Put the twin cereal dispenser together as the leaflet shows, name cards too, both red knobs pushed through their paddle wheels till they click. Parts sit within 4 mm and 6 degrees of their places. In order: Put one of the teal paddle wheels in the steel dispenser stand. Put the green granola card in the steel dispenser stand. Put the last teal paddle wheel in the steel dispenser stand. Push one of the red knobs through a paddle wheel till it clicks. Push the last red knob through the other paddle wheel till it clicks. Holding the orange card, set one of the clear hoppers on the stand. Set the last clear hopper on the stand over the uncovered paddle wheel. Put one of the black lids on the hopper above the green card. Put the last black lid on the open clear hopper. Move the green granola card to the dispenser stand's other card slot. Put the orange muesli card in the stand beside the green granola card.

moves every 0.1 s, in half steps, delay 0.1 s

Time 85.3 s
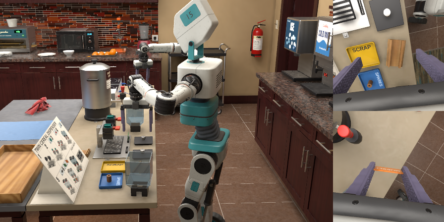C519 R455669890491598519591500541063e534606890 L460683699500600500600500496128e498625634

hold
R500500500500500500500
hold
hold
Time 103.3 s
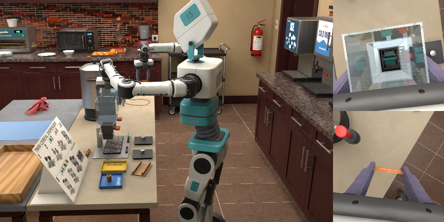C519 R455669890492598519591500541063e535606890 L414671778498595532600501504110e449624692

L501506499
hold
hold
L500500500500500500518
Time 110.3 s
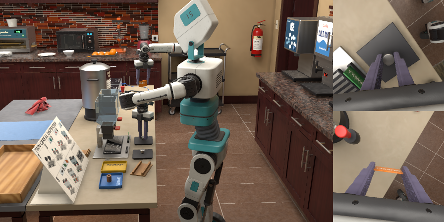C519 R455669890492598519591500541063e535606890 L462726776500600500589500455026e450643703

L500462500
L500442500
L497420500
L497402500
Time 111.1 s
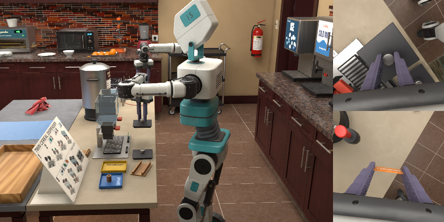C519 R455669890492598519591500541063e535607890 L461694776500600500589500454026e448627701

L484380501
L479382501
L472384499e511430506
L465388500e520412504
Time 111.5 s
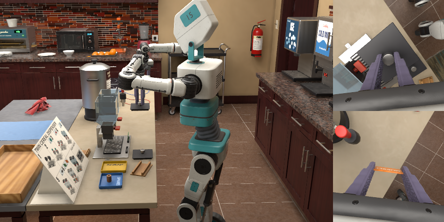C519 R455669890492598519591500541063e535607890 L458667776500600500589500454026e449614702

L452394501e525412504
L436406499e527426508
L419428499e521448516
L408454498500500503500e511474523
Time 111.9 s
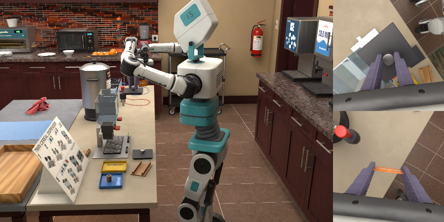C519 R455669890492598519591500541063e535606890 L448644776501600500589499454026e454596703

L409484500e502496526
L419506499
L442516499
L465516500
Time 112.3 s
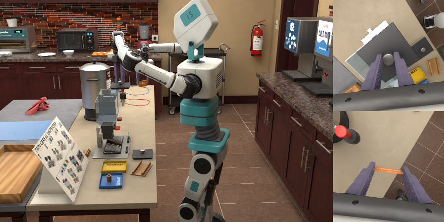C519 R455669890492598519591500541063e535606890 L429638776501600500589499454026e455594709

L486510500
hold
hold
hold
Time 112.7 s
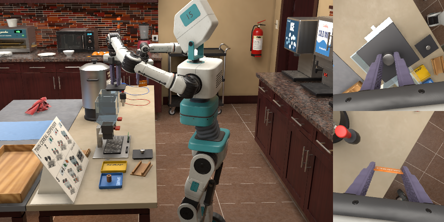C519 R455669890492598519591500541063e535606890 L424641776500600500589500454026e454595710

L492502500
L482504501499502499500
L470506500
L462508500497500500500
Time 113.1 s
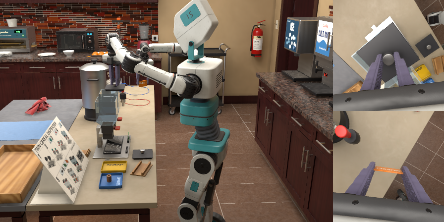C519 R455669890492598519591500541063e535606890 L422641776501600500589499454026e454596712

L462510497
L468512497499500501500
L480516499499500501500
L492518500
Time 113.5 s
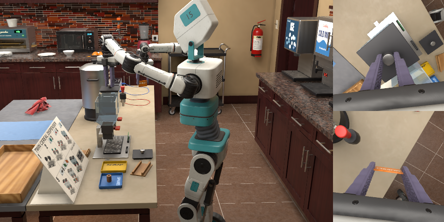C519 R455669890492598519591500541063e535606890 L415643775501600498589498454026e454598717

L499514501
L500508500
L500504500
hold
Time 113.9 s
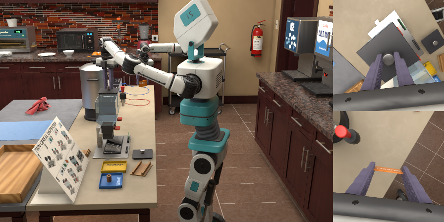C519 R455669890492598519591500541063e535606890 L414646775501600498589498454026e453599717

hold
L500500500500500500524
hold
hold
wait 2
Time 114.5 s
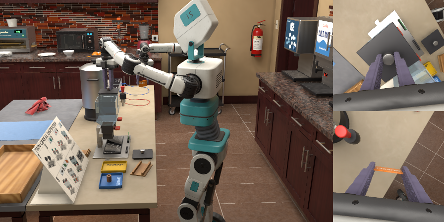C519 R455669890492598519591500541063e535606890 L414647776501600498589498454039e453599717

hold
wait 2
L500494500500500500508
L501484499
L506472495500502500500
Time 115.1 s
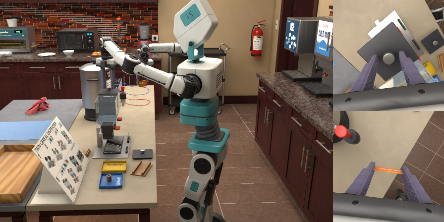C519 R455669890492598519591500541063e535606890 L414646775501600498589498454050e454599717

L513464488e507476490
L531470471500506500500e506476459
L548480455500508500500e505478427
L566502436500512500500e508484400
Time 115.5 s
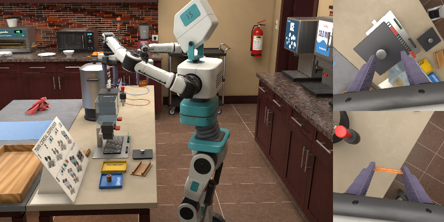C519 R455669890492598519591500541063e535606890 L419639771500600498587499451058e455595713

L580522425501514499500e511498386
L585540424500514497500e512516387
L583550425500514497500e516526394
L579560426500516497500
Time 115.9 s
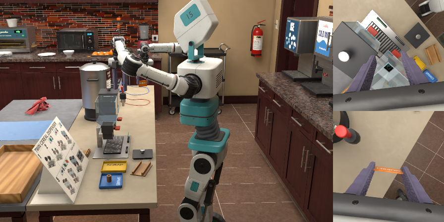C519 R455668890492598519591500541063e535606890 L435645755499600498582499442058e457594689

L575568430500516497500
L570580437500516497500
L564590443500514497500
L557596450500514497500e526546440
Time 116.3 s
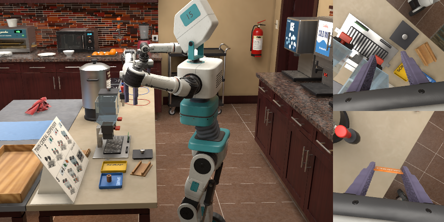C519 R455669890492598519591500541063e535606890 L451661740499600499574500433058e461603669

L547602456499516499500e523548448
L539608463500516500500e520554460
L532612470501514499500
L525616477501514499500
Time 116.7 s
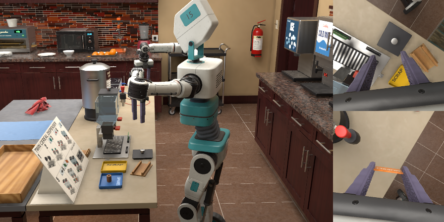C519 R455669890492598519591500541063e535606890 L461684731500600499566500425058e467615657

L519616485500516500500
L513604491500514500500
L507588493500510500500
L503562494500508500500
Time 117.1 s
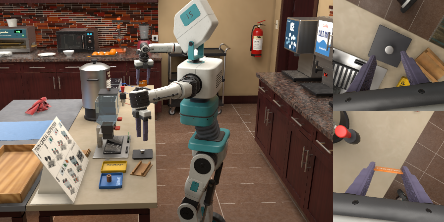C519 R455669890492598519591500541063e535606890 L464708728500600499558499418058e468625654

L503536497
L500516500501502501500
L500504500
hold
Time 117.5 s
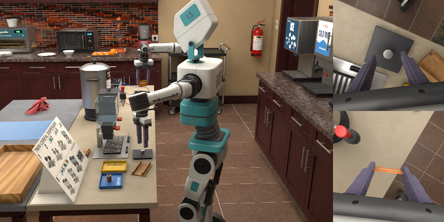C519 R455669890492598519591500541063e535606890 L465716727500600500555500416058e468629655

hold
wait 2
L500512500e497500503
L500524500e494502508
L499536501
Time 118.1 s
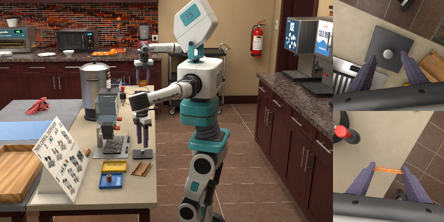C519 R455669890492598519591500541063e535606890 L465717727500600500555500416058e468629655

L497542500500498500500
L500536500
L500522500
L499510501
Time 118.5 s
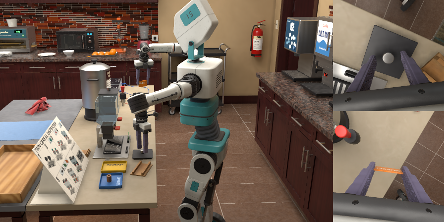C519 R455669890492598519591500541063e535606890 L464725727500600499556499417058e466632657

hold
L500500500
hold
L500500500501500499460
L500500500501500499460
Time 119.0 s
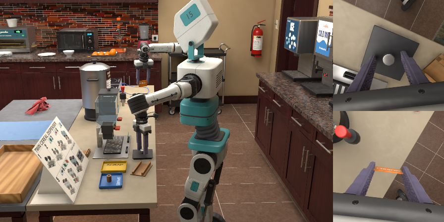C519 R455669890492598519591500541063e535606890 L464726727500600500556500417058e466633657

L500500500500500500460
hold
hold
L500500500500500500460
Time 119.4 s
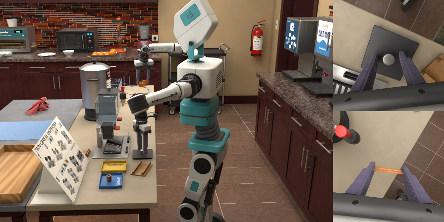C519 R455669890492598519591500541063e535606890 L464726727500600500556500417039e466633657

hold
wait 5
L500492500
L500480500
L500462500
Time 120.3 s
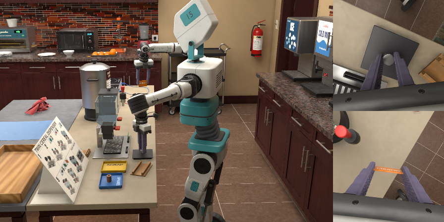C519 R455669890492598519591500541063e535606890 L464725727500600500556500417026e466632656

L500442500
L500420500
L497402500
L494388500e510454490
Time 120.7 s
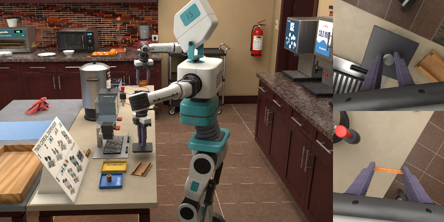C519 R455669890492598519591500541063e535606890 L464713727500600500556500417026e468628654

L494382503
L491380503
L489380502
L481380504
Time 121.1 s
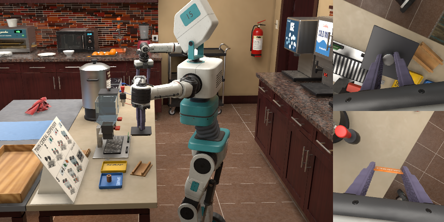C519 R455669890492598519591500541063e535606890 L463687728500600500555500417026e470618652

L477382505500502500500e495454518
L471384507e494450522
L461386509e489450532
L447394511
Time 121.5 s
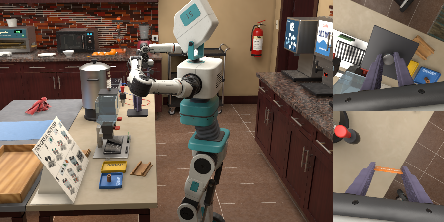C519 R455669890492598519591500541063e535606890 L458661729500600500555500416026e470609655

L436406513
L420430517499500501500e483456546
L409458519e487454548
L409486519e489466543
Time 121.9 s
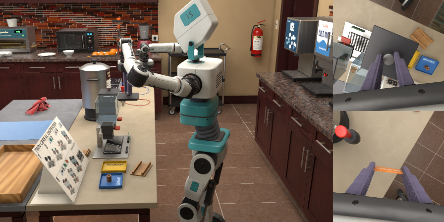C519 R455669890492598519591500541063e535606890 L444640732501600500555500416026e466599665

L419506516e485486536
L442514511e486498524
L464516506
L483512502
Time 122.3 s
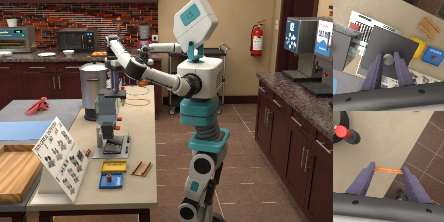C519 R455669890492598519591500541063e535606890 L428639735501600500555499416026e463595673

hold
hold
L500500500
L499500501500502500500
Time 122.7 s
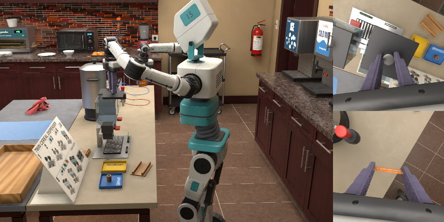C519 R455669890492598519591500541063e535606890 L426641736500600500555500416026e462595674

L494502503
L484504504
L473508506
L466512507
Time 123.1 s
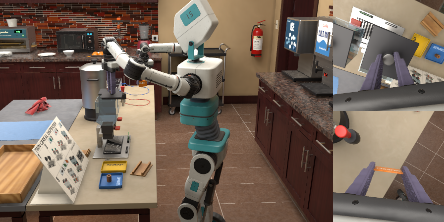C519 R455669890492598519591500541063e535606890 L423641736500600500554500416026e462596675

L467514509
L471514507500500503500
L483518505
L494518503
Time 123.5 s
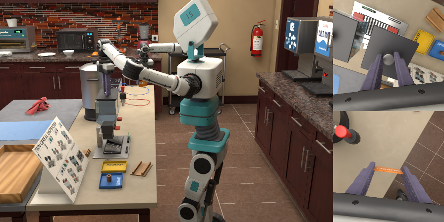C519 R455669890492598519591500541063e535606890 L417645738500600500554500416026e459597679

L499514499
L497514500
hold
L500512500
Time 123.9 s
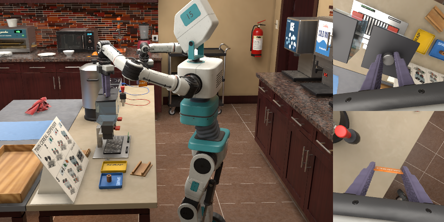C519 R455669890492598519591500541063e535606890 L416646738500600499554499416026e458598679

hold
hold
L497504500
L499494501
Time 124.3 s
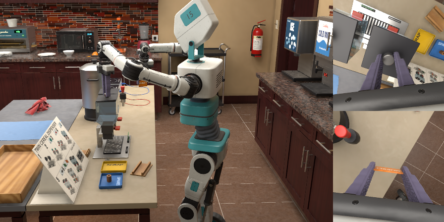C519 R455669890492598519591500541063e535606890 L417646738499600499554499416026e459598679

L500480500e506488500
L503470500e507482504
L501474501
L500484500
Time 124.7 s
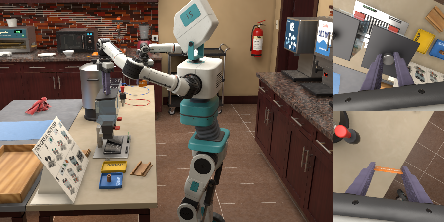C519 R455669890492598519591500541063e535606890 L417642738499600500554500416026e459596680

hold
hold
hold
L500504500
L500508500499500501500
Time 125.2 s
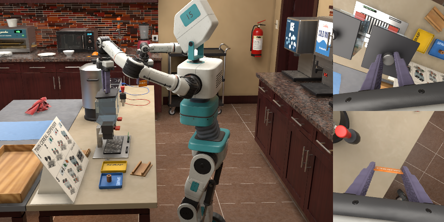C519 R455669890492598519591500541063e535606890 L416641738499600500554500416026e460595680

L501514499498500504500
L503518500500500506500
L501520499
L500520497
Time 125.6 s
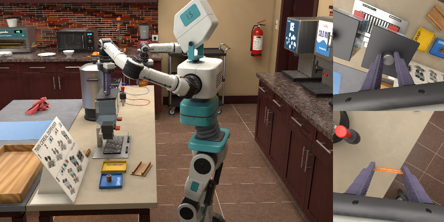C519 R455669890492598519591500541063e535606890 L417644738497600499554501416026e460596679

L500518500
L500512503
L497512503
hold
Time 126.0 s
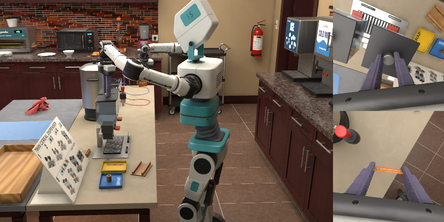C519 R455669890492598519591500541063e535606890 L417646738497600498554500416026e459597678

L497510500
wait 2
L499502501
L499492501
L499480501
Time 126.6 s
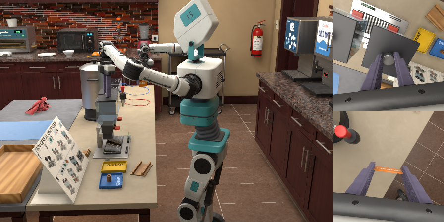C519 R455669890492598519591500541063e535606890 L417646738497600498554500416026e459597678

L501470501
L501474501
L500484500
hold
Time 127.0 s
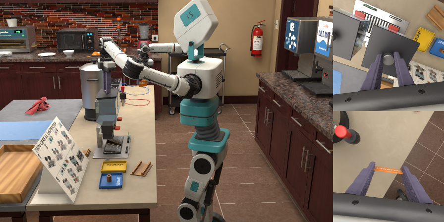C519 R455669890492598519591500541063e535606890 L417641738496600499554501416026e460596679

hold
L500498500
hold
L500500500499500501500
L499504499498500504500
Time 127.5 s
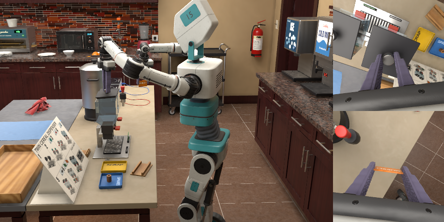C519 R455669890492598519591500541063e535606890 L417640738496600499554501416026e460595679

L497510500500502506500e504496493
L494514500501502507500
L494518500500500508500
L497522500
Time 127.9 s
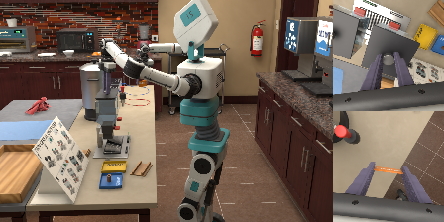C519 R455669890492598519591500541063e535606890 L416643738491600499553504415026e460595678

L500524500
L500518500
L500510500
L500504500
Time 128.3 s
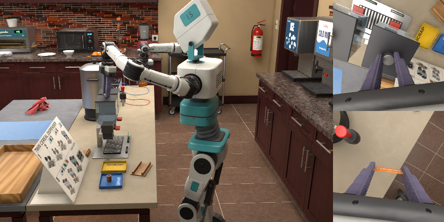C519 R455669890492598519591500541063e535606890 L416647738490599499553504415026e460597676

hold
hold
L500502500500500500524
hold
hold
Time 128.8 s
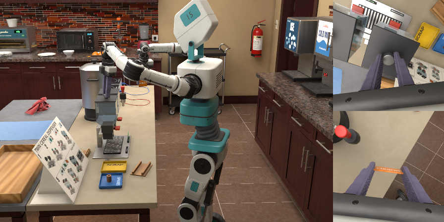C519 R455669890492598519591500541063e535606890 L416647738489599498553504415026e460597676

hold
hold
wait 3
L500492500500500500534
L501482501
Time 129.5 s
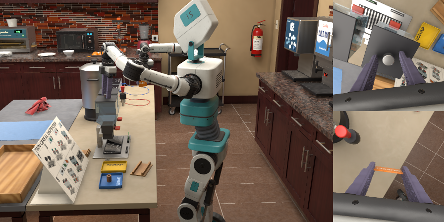C519 R455669890492598519591500541063e535606890 L416647738490599498553504415050e460597676

L507470504501496499500
L515464508501488499500
L535466517501472499500
L557474529502458496500e508472512
